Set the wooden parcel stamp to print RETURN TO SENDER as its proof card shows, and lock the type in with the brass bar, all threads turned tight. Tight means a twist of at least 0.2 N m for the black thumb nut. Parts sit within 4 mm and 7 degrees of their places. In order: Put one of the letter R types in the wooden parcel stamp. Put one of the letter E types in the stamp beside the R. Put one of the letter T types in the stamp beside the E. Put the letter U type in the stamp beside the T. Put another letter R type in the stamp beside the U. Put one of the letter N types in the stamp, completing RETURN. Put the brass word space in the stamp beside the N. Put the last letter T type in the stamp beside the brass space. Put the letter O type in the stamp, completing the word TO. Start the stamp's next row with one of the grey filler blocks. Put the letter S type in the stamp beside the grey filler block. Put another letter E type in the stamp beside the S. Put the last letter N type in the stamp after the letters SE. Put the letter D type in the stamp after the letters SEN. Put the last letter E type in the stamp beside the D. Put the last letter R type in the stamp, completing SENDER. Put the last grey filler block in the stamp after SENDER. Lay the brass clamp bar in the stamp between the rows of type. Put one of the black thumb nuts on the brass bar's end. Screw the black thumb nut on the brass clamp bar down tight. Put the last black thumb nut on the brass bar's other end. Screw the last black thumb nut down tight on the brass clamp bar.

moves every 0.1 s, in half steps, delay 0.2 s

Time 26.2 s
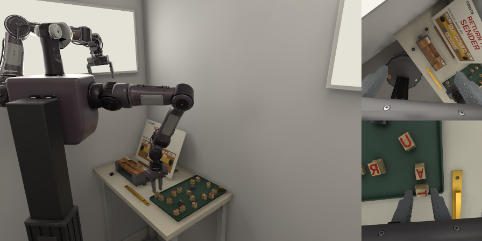C516 R469677519500600500424500436028e502546488 L387538591509599512599490503110e321474521

R500500498
hold
hold
hold
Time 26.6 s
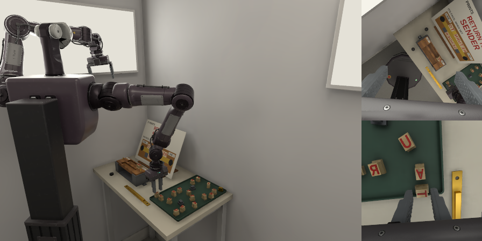C516 R469677519500600500423500436028e502546488 L388538591509599512599490503110e321474521

R496508499
R496516499
R499520498
R500522498
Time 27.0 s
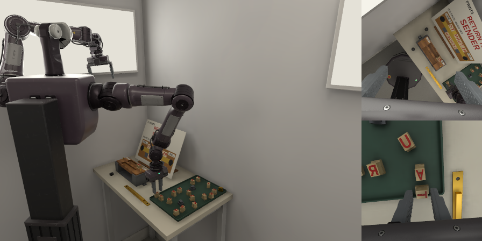C516 R468679519500600500424500436028e502547488 L388538591509599512599490503110e321474521

R498516500
R498508500500500500486
hold
R499500498
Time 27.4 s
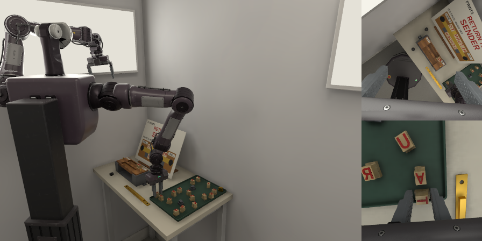C516 R469683519500600500424500436028e502551491 L388538591509599512599490503110e321474521

hold
hold
hold
R498496500500500500491
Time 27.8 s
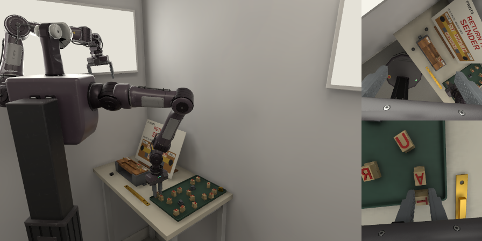C516 R469683519500600500424500436020e502551491 L388538591509599512599490503110e321474521

R498486500
R498470500500498500500
R495440503500492500500
R491414510500482500500
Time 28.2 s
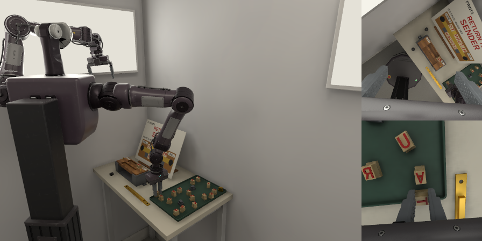C516 R469680519500600500424500435019e502548490 L388538591509599512599490503110e321474521

R480406524500460500500
R470414538500440500500e497486477
R468442546500428500500
R467472550500420500500
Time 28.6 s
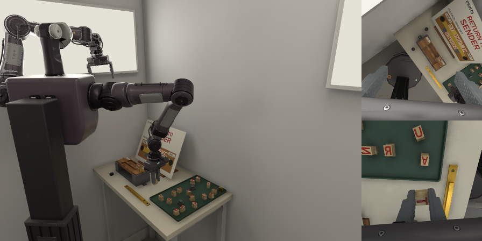C516 R465661524500600500446500416019e502540482 L387538590509599512599490503110e321474521

R465490551498418500500
R465496551500420500500
R465500549500422500500
R463498549500422500500
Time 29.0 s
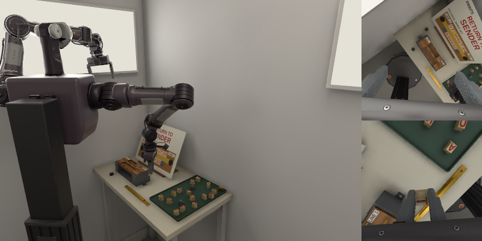C516 R458657536500600500504500400019e502548491 L388538591509599512599490503110e321474521

R463498551502422500500
R463498549502422500500
R465498549500420498500
R465498551500420498500
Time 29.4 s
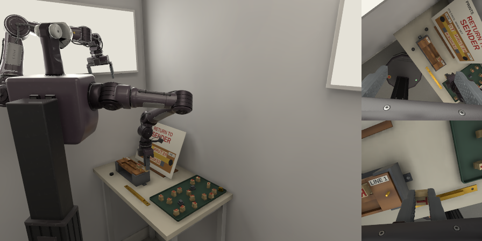C516 R451657546499600500554500416019e502554500 L387538591509599512599490503110e321474521

R465498551500422500500e481522561
R465498549500422500500
R465498549502422500500
R466498547500420500500
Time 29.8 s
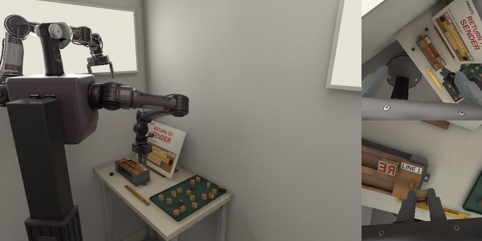C516 R444657557500600500593500463019e498561513 L388538591509599512599490503110e321474521

R466498547500420500500
R465498549500422500500
R468500548502424500500
R469500544502430500500
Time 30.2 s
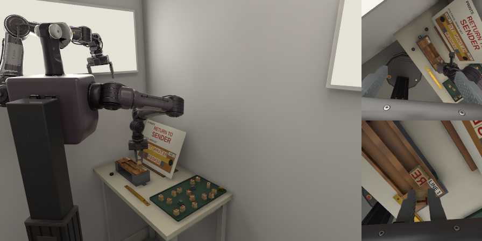C516 R437657569500600499597500523019e492564525 L388538591509599512599490503110e321474521

R476500529500450500500e477498536
R486500515500472500500
R494500507502488500500
R498500500500496500500
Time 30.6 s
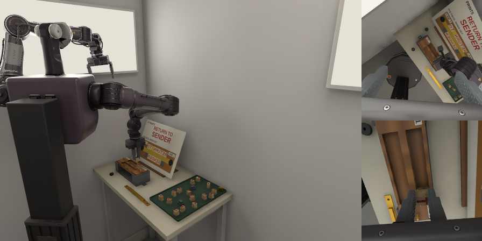C516 R431658578500600500576500565019e486565535 L387538591509599512599490503110e321474521

hold
hold
R497512497
R497524497502500500500
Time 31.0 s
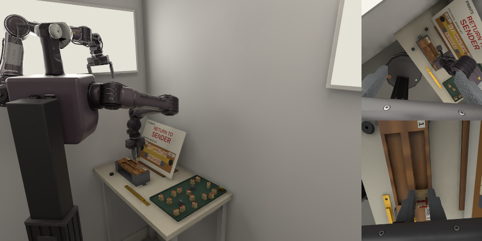C516 R431658578500600500575500566019e486565535 L388538591509599512599490503110e321474521

R496530499
R498530500
R499526496
R501518494
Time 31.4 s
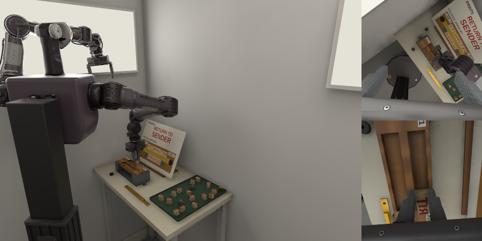C516 R430665578499600500575500566019e485568536 L388538591509599512599490503110e321474521

R503510495
R503504495
R501504496
R500504498500500498500
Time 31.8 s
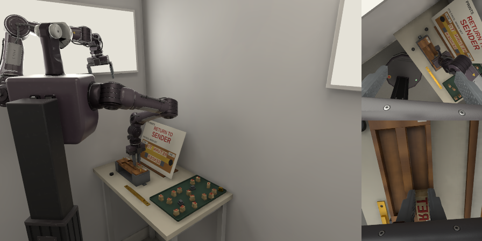C516 R431668577499600500575500566019e485569535 L387538591509599512599490503110e321474521

hold
hold
R500500498500500500510
R500500498500500500509
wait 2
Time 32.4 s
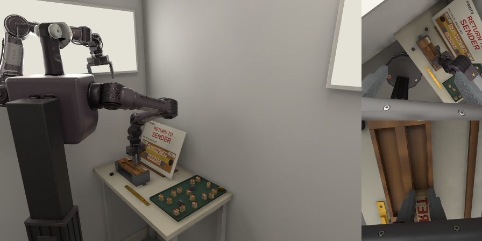C516 R431668577499600500575500566019e485569535 L387538591509599512599490503110e321474521

hold
hold
R496492499
R496480499
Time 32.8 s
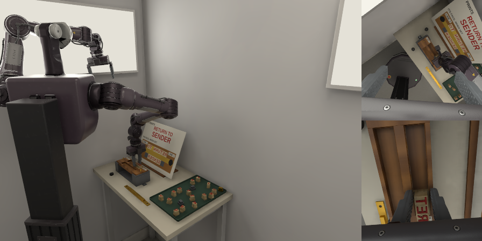C516 R432669577500600500575500566028e485569535 L388538591509599512599490503110e321474521

R500468492500502500500
R509462480500508500500
R529470458500520500500
R553484428500532500500
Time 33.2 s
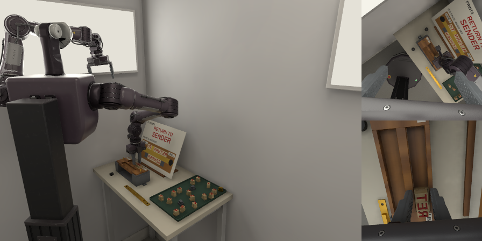C516 R432665577500600500575500566028e486568534 L387538591509599512599490503110e321474521

R568494408500542500500
R574498401500546500500
R574500399500546500500
R574500399498546500500
